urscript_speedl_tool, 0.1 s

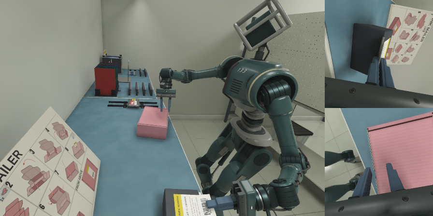R 55 403 879, 5 92 -38, -100 7 3, 31. L 186 450 333, -95 31 -2, -31 -95 0, 3. Base. Camera 532, 4 41 91, 100 -9 0

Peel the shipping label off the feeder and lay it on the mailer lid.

speedl(in_tool([0.000, 0.000, 0.000, 0.00, 0.00, 0.00]), a=5) # right
rq_move(227) # right
speedl(in_tool([0.000, 0.000, 0.000, 0.00, 0.00, 0.00]), a=5) # left
rq_move(255) # left
set_base([0.000, 0.000, 0.00])
